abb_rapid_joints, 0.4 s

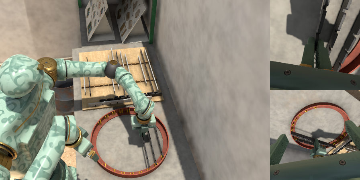R joints 131 47 -84 120 156 -106 49, 370 -129 311, 10 26 -96, -89 45 3, 110. L joints 89 28 -80 83 119 -115 22, 553 145 58, 0 0 -100, 94 34 0, 5. Torso joints 300. Base. Camera 612 -595 1176, -9 67 -74, 98 17 3
T_ROB_R: MoveAbsJ [131.3,46.7,-83.8,119.8,156.3,-106.2,49.0], vmax, fine, tool0;
T_ROB_R: g_MoveTo 110.0;
T_ROB_L: MoveAbsJ [88.5,27.7,-80.2,82.8,118.6,-114.7,21.5], vmax, fine, tool0;
T_ROB_L: g_MoveTo 4.8;
Set_torso [300.0];
Set_base [0.0,0.0,0.0];

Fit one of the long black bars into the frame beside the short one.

T_ROB_R: MoveAbsJ [131.2,46.8,-83.8,119.8,156.3,-106.1,48.9], vmax, fine, tool0;
T_ROB_L: MoveAbsJ [88.1,27.7,-80.2,82.5,117.9,-114.3,21.1], vmax, fine, tool0;
T_ROB_L: g_MoveTo 0.0;
Set_base [-0.1,0.0,0.0];
